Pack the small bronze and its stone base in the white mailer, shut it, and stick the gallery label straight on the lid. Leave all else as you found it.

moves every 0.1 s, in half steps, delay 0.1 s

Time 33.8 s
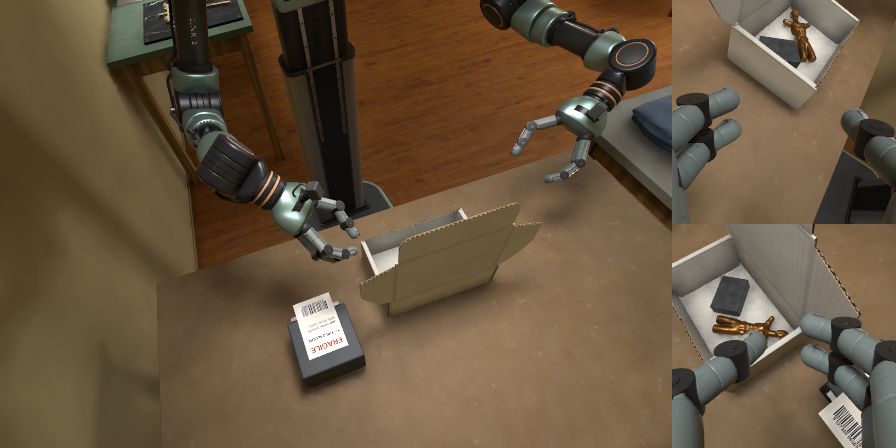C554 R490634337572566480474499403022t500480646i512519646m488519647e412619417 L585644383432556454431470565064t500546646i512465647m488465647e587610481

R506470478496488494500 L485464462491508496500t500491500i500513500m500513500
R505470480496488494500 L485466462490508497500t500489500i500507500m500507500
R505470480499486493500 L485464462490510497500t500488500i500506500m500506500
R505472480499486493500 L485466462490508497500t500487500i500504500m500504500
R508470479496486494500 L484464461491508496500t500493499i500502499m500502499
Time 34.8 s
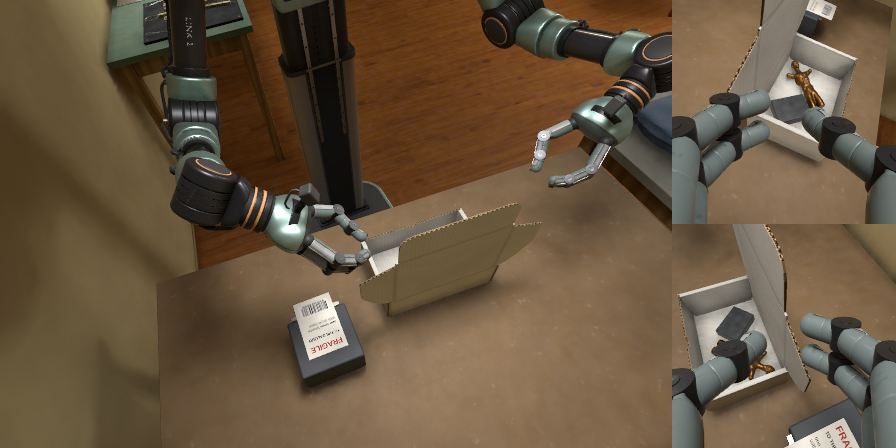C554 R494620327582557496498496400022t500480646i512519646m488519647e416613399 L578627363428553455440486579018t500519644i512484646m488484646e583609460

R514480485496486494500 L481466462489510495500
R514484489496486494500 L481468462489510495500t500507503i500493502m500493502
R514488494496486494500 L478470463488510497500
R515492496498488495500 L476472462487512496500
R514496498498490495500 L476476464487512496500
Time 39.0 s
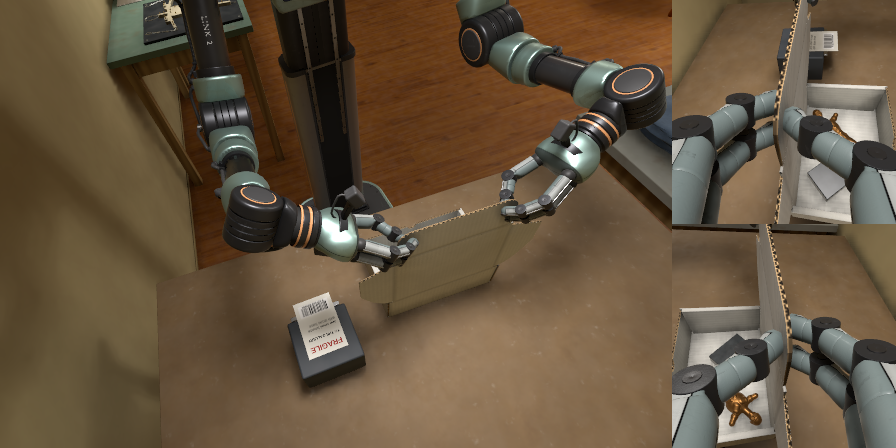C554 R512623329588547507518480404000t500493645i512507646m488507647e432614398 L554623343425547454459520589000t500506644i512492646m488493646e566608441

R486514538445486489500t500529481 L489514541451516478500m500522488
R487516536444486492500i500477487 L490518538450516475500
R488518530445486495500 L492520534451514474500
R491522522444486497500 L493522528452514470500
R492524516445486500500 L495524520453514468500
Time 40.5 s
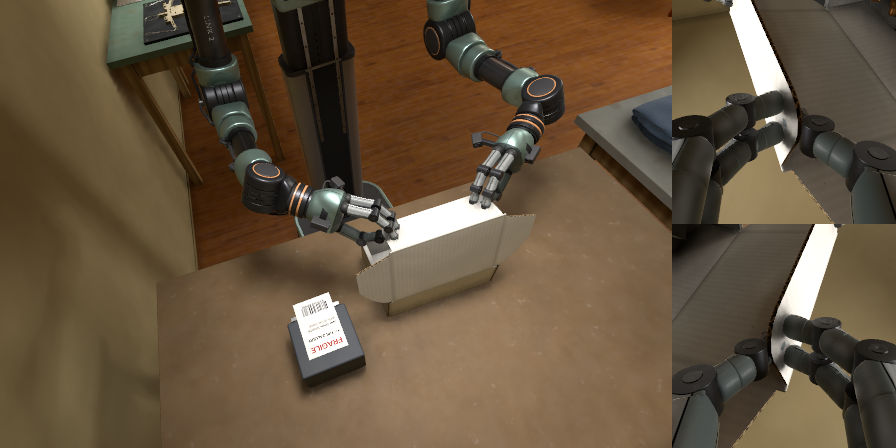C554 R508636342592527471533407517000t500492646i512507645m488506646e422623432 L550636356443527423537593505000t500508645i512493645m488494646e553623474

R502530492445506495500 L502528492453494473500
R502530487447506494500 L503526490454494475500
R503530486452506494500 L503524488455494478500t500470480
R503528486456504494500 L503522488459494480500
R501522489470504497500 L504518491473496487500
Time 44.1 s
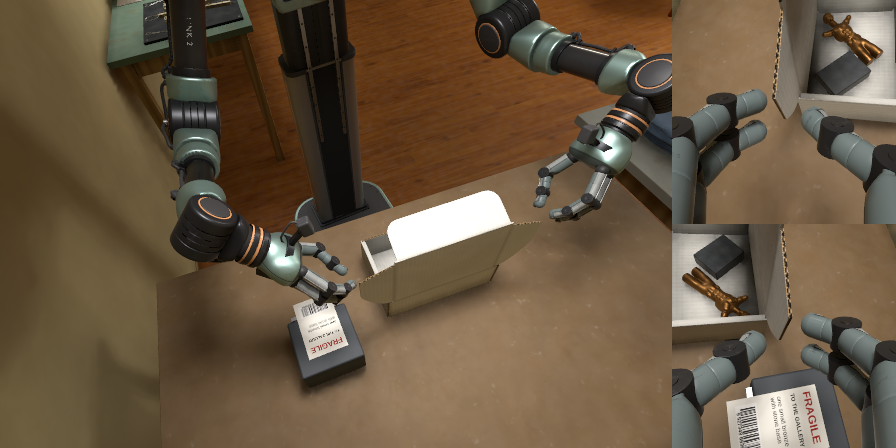C554 R486638322574568498518478404023t500479645i512519647m488519647e417612398 L579637352441567456459523588022t500520646i512481647m488481647e576607448

R502500501502500501500 L498500499502500501500
R505502498506500501500 L497502496506500501500
R514510494510500503500 L493510488510500503500
R524518492512500503500t500502500i500498500m500497500 L486518480513500504500t500497500i500503500m500503500
R532526498510500503500t500505500i500495500m500495500 L475528479t500495500i500505500m500505500
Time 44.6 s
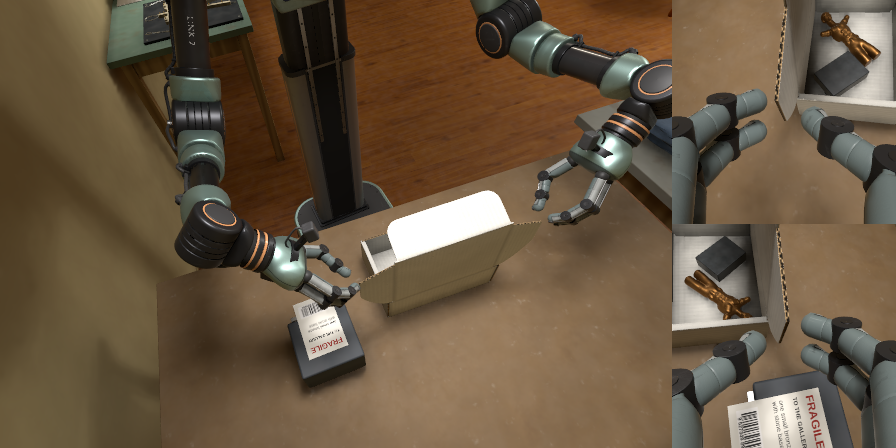C554 R488639321573568501518483403023t500479645i512519647m488519647e420611396 L578639350440569459459518589022t500520646i512481647m488481647e576606445

R536530504m500495500 L470530483t500495500i500505500m500505500
R529528510t500505500i500495500m500495500 L470528492t500495500i500505500m500505500
R520518510t500505500i500495500m500494500 L479518497500498500500t500495500i500505500m500505500
R510508507t500505500i500495500m500494500 L489510499t500495500i500505500m500505500
R505502503t500505500i500495500m500494500 L496502500t500495500i500505500m500505500
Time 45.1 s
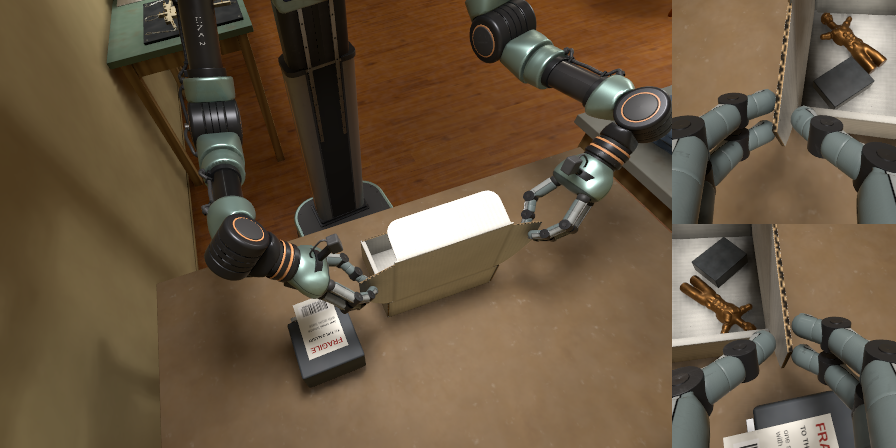C554 R495646322572569504518486403008t500487645i512513647m488511647e428612395 L572646346439569461458514590007t500513646i512488647m488488647e572605441

Rt500505500i500495500m500494500 Lt500495500i500505500m500506500
Rt500505500i500495500 Lt500495500i500506500m500506500
Rt500501500i500497500m500498499 Lt500492496i500507497m500507497
Rt500509496i500493497m500491496 Lt500481489i500515492m500515492
R498500504t500520488i500485492m500483491 L498500504t500472480i500522486m500522486
R500502504502504501500t500530480i500478487m500475486 L498500504502498501500t500472481i500522487m500522487
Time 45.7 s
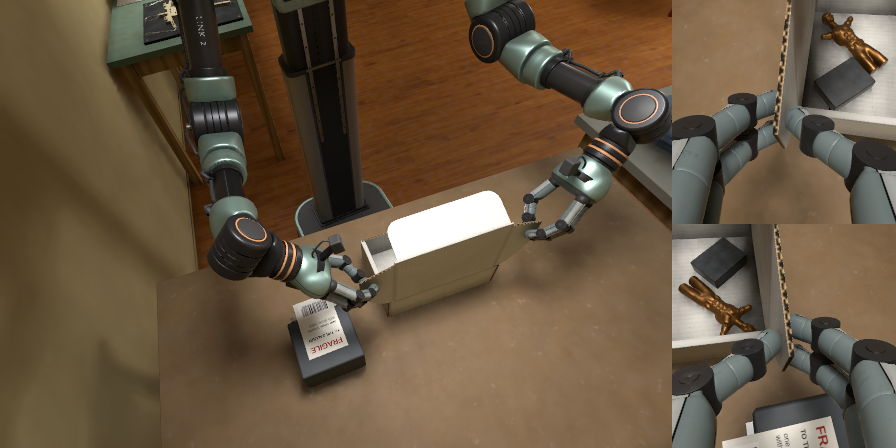C554 R496646322572569504518486403000t500490646i512507647m488507647e428612395 L572646346439569461458514590000t500508645i512493647m488493647e571605441

R497502510506512501500t500528481m500476486 L495500511505488503500t500472481i500523487m500523487
R496502518509522500500t500528482i500478488m500475486 L493502519509478504500t500473482
R496502527513532500500 L489502523510468507500
R496502531515540501500i500479488 L485502526512462508500
R499502533517542497500 L480502528512458512500
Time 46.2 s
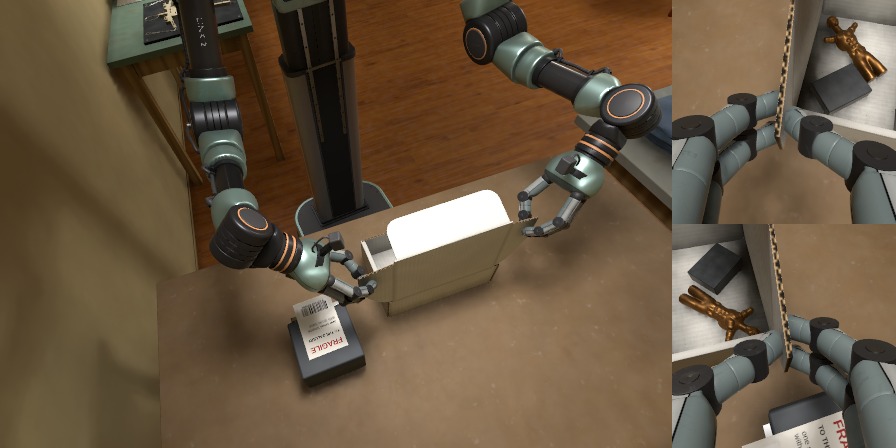C554 R495647324572569497505491400000t500493644i512506646m488506647e426615401 L571647348443570456446509584000t500506644i512493646m488493646e569609446

R503504535517544493500 L478504527511456514500
R507504535516542490500 L474504525507458517500
R510504538515542487500 L471504523505458518500
R513504537514542485500i500481489m500474485 L469506523501458521500
R516506535511542481500 L467506522498458521500
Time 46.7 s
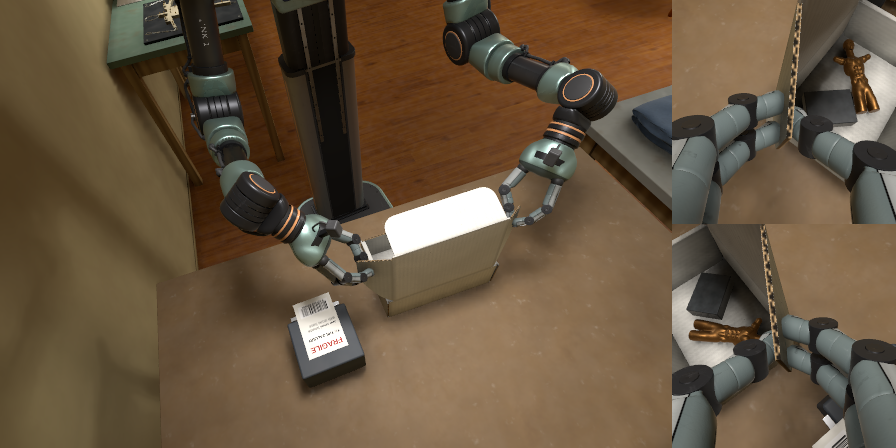C554 R495647332571567480468505405000t500492645i512505645m488507647e423620416 L566647354454567442419495558000t500507644i512494645m488492646e562618461

R519508534508542479500 L466508519496460522500
R520508532506540478500 L466508515493462523500t500472482i500521489
R521508530503540475500 L464510514489460523500
R523510527500538473500i500482491m500476487 L466512510487462522500
R521512526496534471500 L466514510483466521500
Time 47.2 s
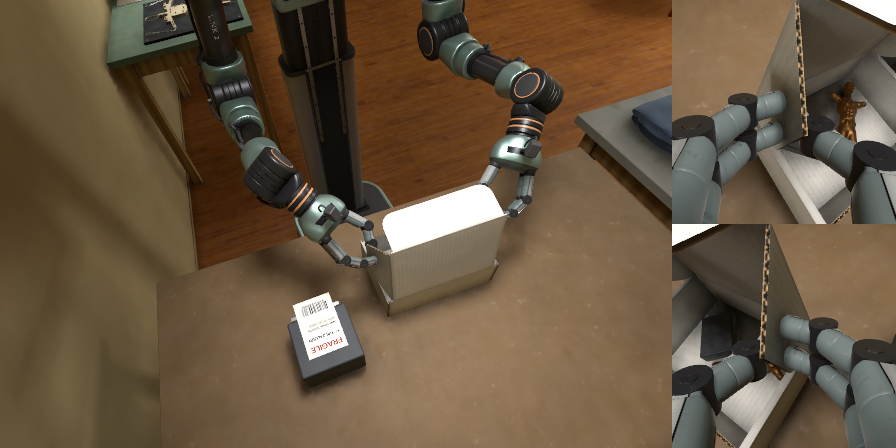C554 R499649339570557458439518423000t500491645i512505645m488506646e427624436 L559649358467557424406481527000t500508645i512494645m488493645e548623475

R521514526493530470500 L466516510478472518500
R515520525484518474500 L471522515472482511500t500470480
R507526526475508479500 L475528519467492504500
R504528524473502482500t500531480 L480530519467500499500
R502526519477498484500 L484528514472504498500
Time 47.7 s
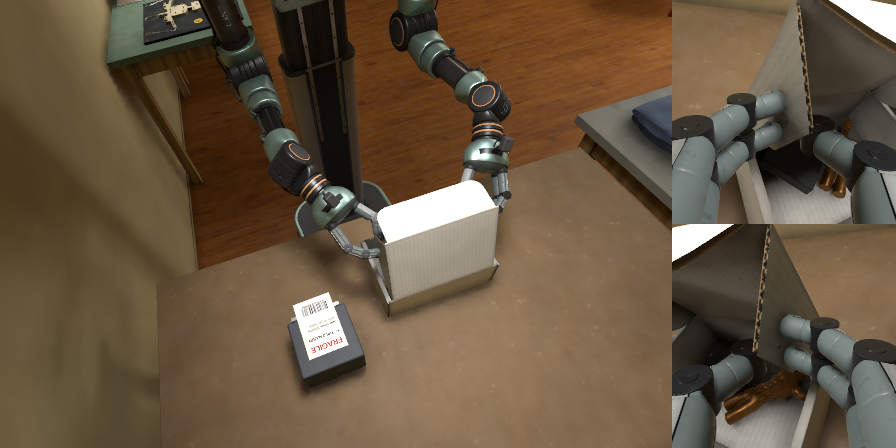C554 R502653345568536436427523435000t500490646i512506645m488507646e433622455 L554652361482536409403477509000t500509646i512493646m488492646e533623487

R501524516479496488500 L488526512475506497500
R502524514480494490500 L486524511477506497500
R502524514480492490500 L488524510478508496500
R498528513477488493500 L490528511477512493500
R497528512474486494500 L493528510476516490500
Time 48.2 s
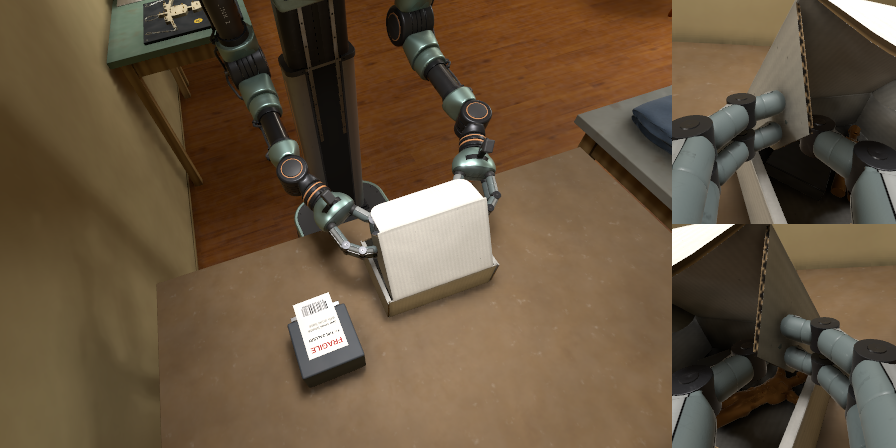C554 R501658348569517430428514432000t500490646i512506645m488507646e431621458 L553658365485517403402486513000t500509646i512493645m488492646e533623492

R496526509477484497500 L496526509479518488500
R496520505479482501500 L499520506485520486500
R496514503487482503500 L498514504489518490500
R496510503495486502500t500531479i500481491m500475488 L498510504495514496500t500469479i500522490m500523489
hold
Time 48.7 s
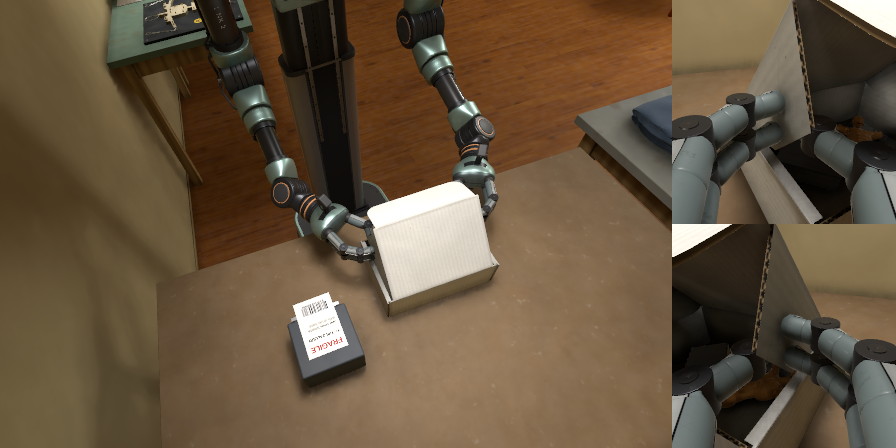C554 R499662350575503434434500425000t500490646i512506645m488507646e428622452 L553662367478503403403500522000t500510646i512493645m488492645e539623489

R499508502500492500500 L498508504501510498500
hold
hold
Rt500531479i500483492m500478489 Lt500473484i500518492m500518492
Rt500527484i500487495m500482492 Lt500489495i500507497m500507497
Rt500523487i500490497m500485494 Lt500501500i500499500m500499500
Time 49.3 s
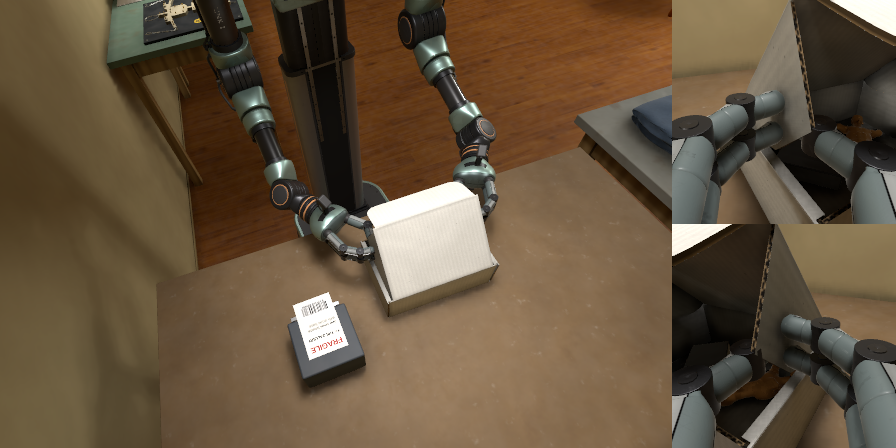C554 R499662350576502435435499424000t500489646i512506645m488507646e428622452 L553662367477502403403501523000t500510646i512492646m488492646e540624489

Rt500521489i500492498m500487495 L499506502t500502500i500498500m500498500
Rt500519490i500493499m500488496 Lt500503499i500497500m500497500
Rt500518490i500494498m500489496 Lt500503499i500496500m500496500
Rt500518491i500495499m500490497 Lt500507499i500492500m500492500
Rt500517491 Lt500505500i500494501m500494501
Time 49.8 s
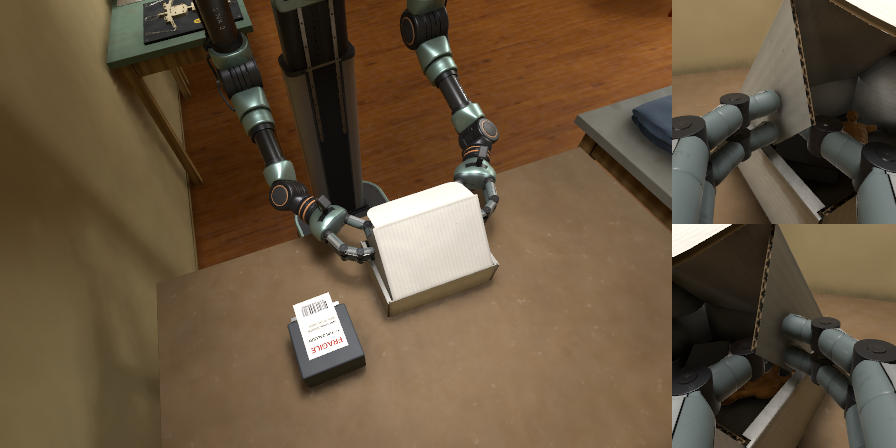C554 R499662350576502436436499424001t500489646i512507646m488507646e428622452 L553663368473503404404501527009t500514646i512488646m488488646e541624488

Ri500496499m500491497
Rt500516492
hold
Ri500496499
hold
Ri500497499m500492497 L498498504
L496498507
L492498521
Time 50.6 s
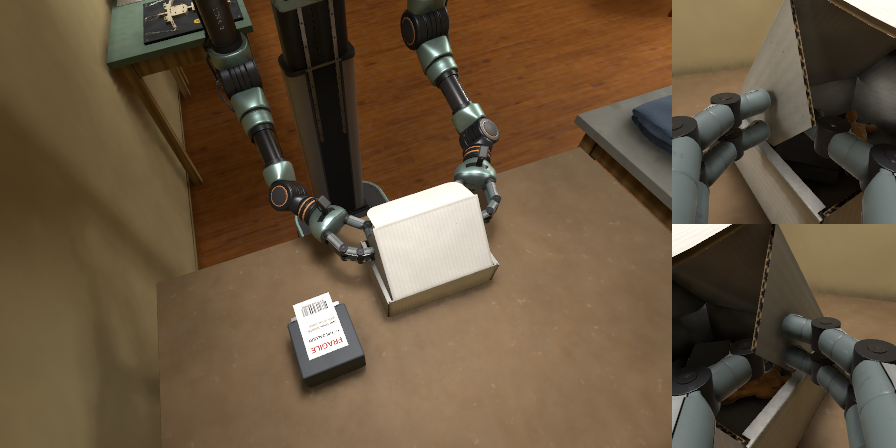C554 R499662350577502436436499423001t500489646i512507646m488507646e427622451 L553663368473503404404502527018t500518646i512483647m488483647e541624488

L489496537t500496500i500504500m500503500
L489484555504504500500t500494500i500505500m500505500
L493466564511510501500i500505500m500505500
L500440554519516503500t500494500i500505500m500505500
L506422538526522502500t500494500i500505500m500505500
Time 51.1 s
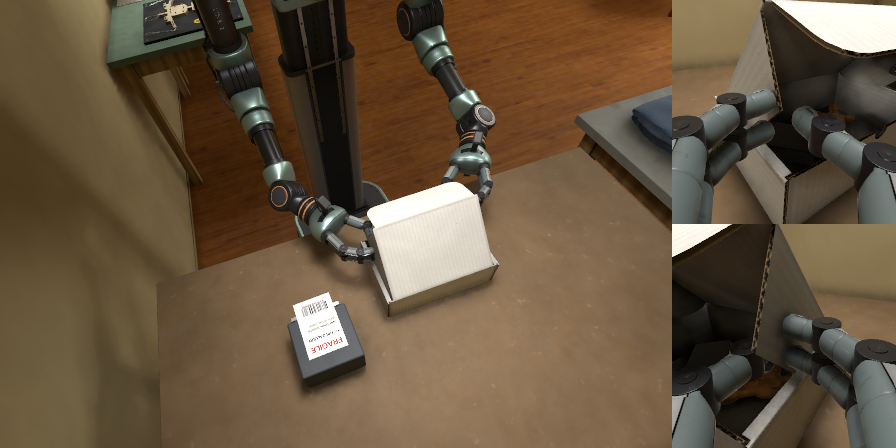C554 R499662350577502436436499423001t500489646i512507646m488507646e427622451 L551660378470507405405500530009t500513646i512487647m488487647e540622500

L504412520530528502500t500494500i500505500m500505500
L492410494534534503500t500495500i500506500m500505500
L480412468537534502500t500498499i500501499m500501499
L468428438541536502500t500495498i500504499m500504499
L457446410546538502500t500492496i500506497m500507497
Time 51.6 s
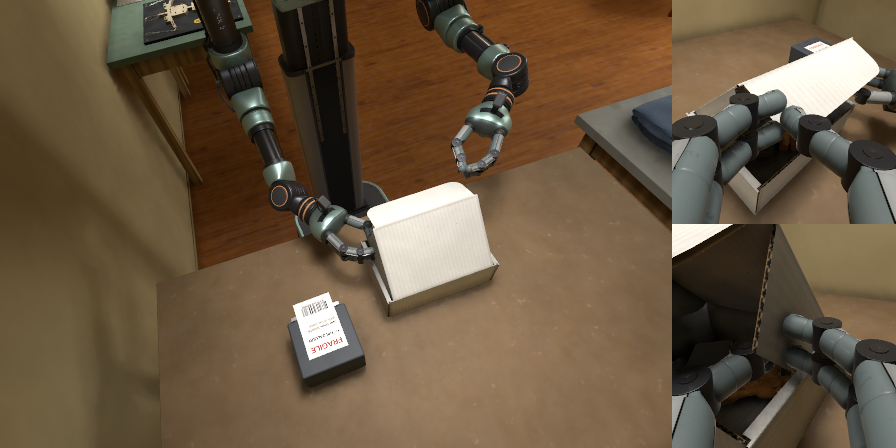C554 R499662350577502436436499423001t500489646i512508646m488508646e427622451 L549639381448530420415488551000t500506646i512494647m488493647e553621502

L451480391546538502500t500489495i500509497m500509497
L446514391542534501500t500492496i500507497m500506497
L449536404536532500500t500499500i500501500m500501500
Rt500514493i500497500m500493498 L457550419529526501500
Rt500506497i500499500m500497499 L470548452518518500500
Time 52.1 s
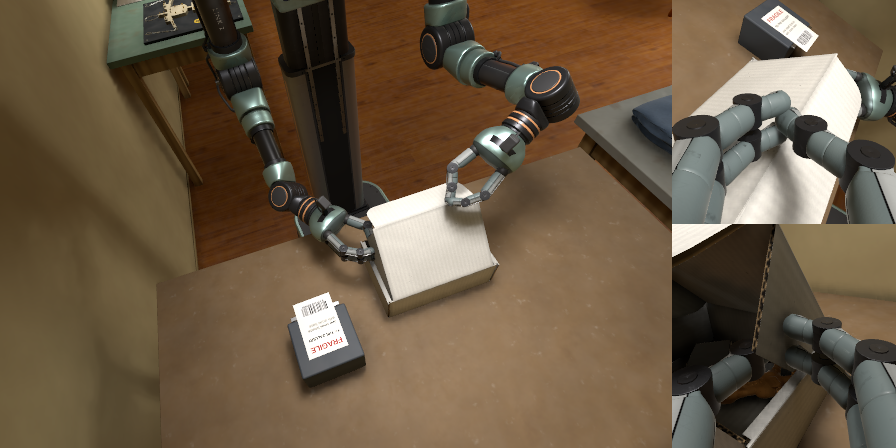C554 R499662350577502436436499423001t500489646i512508646m488508646e427622451 L537637357427552455434465566000t500503644i512496646m488496646e549619456

Rt500499500i500501500m500501500 L482536482510508498500
Rt500498500i500502500m500502500 L491522505503502499500
Rt500498500i500503500m500503500 L495512511
R498500504t500497500i500504500m500504500 L497506510
R497498505t500494499i500507500m500507500
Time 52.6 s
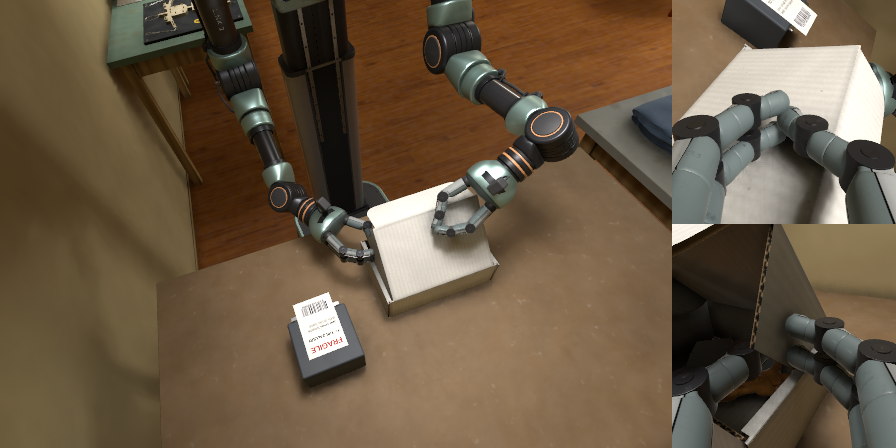C554 R499663350578503437437499422006t500486646i512509646m488510646e427622451 L532646351424555467440459568000t500504645i512495646m488495646e549614446

R495498515t500495499
R491496527t500502499i500499500m500499500
R486494547497498501500t500506500m500496501
R479492561494494504500t500505500m500496500
R474490576485486513500t500505500i500496500m500495500
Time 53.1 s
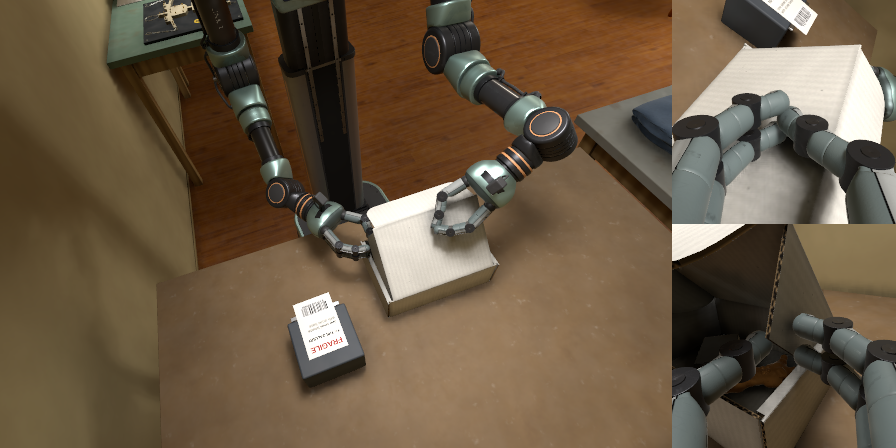C554 R497663355578503438438499422011t500485646i512513646m488513647e425621455 L532646351424555466440459568000t500504645i512495646m488495646e548615446

R472486584474474521500t500505500i500496501m500494500 L497502505501502498500
R480480586466466528500t500505500
R491474578463462531500t500505500i500495500m500495500
R506466565462460532500t500501499i500498499m500498499 L501500503498500499500
R521460553463460531500t500504498i500496498m500496498 L500500504
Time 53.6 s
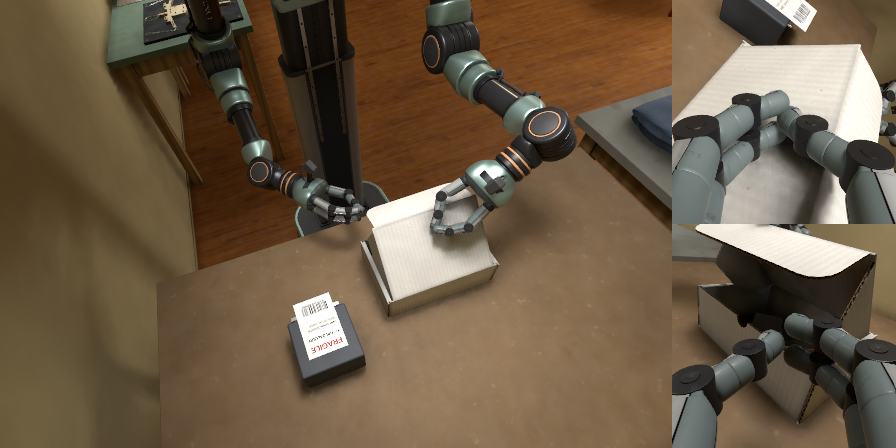C554 R492659376589507456460470414000t500492646i512508647m488506647e413616466 L532646352424556467440459569000t500504645i512495646m488495646e548614446

R536458536463460531500t500508496i500494497m500493497
R546458520463460531500t500511496i500492497m500492497 L500502504
R555458500460460532500t500508497i500494498
R562460482460460532500t500501500i500500501m500499500 L500502504500502500500
R566466461462462532500
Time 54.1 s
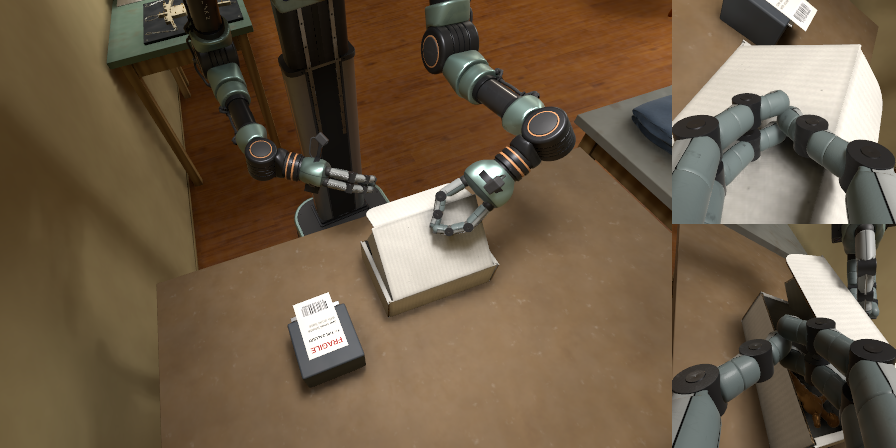C554 R502650384596523484502436423000t500496644i512504645m488503646e415617464 L532646352424556467440460569000t500504645i512495646m488495646e548615446

R568474447464464532500 L500500504498500499500
R557486448472470524500i500499499m500498499 L500500504498500499500
R542498456480478517500 L499500506
R521514475484490510500 L499502506498502499500
R508526488485496504500 L496504509496502498500
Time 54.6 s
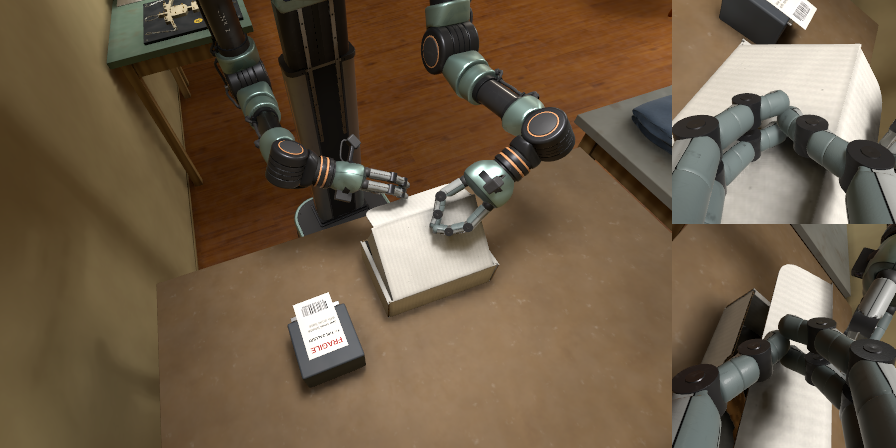C554 R517645373590543502537423449000t500495645i512505646m488504646e434623446 L532647353424556467440461570000t500504645i512495646m488495646e548615447

R500536500481502497500 L497504510496502498500
R499540502476504495500 L496504509496502498500
R500540500471504495500 L496504507496504498500
R500540496470504497500 L497502505
R502536492472504498500 L499502506497502501500
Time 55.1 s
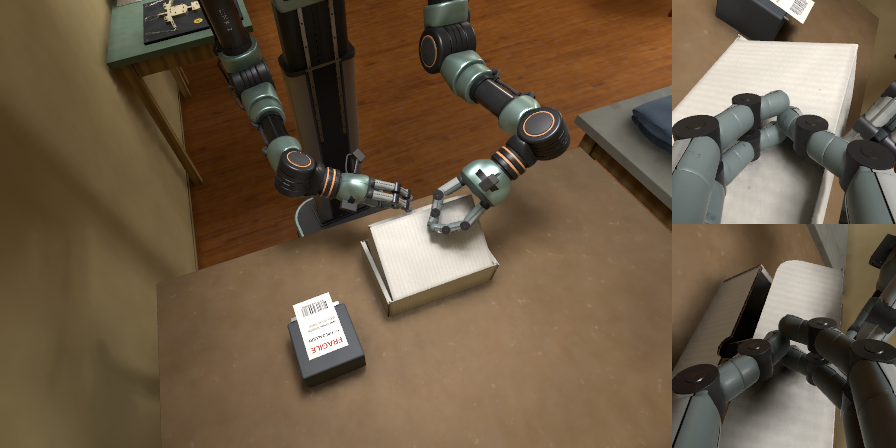C554 R518654371591541494536414465000t500495645i512505646m488504646e435623448 L531648355424556467441464572000t500504645i512495646m488495646e547616448

R504530491477504497500 L499504506496502500500
R504520493485504499500 L499504506496502498500
R503510495491504500500 L497502505
hold
hold
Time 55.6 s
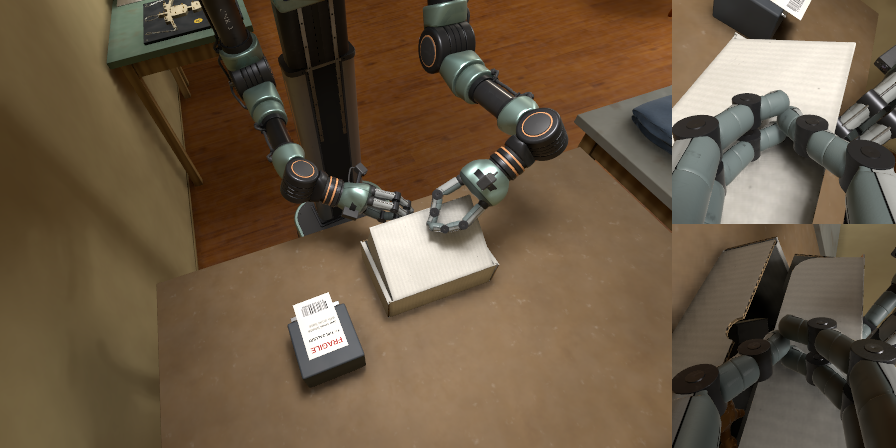C554 R519661369591537484534408479000t500495645i512505646m488504646e435623450 L531649355424556466442466574000t500504645i512495646m488495646e547616449

R500500500 L499500502500502500500
hold
hold
hold
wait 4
R500500500 L498500504498500499500
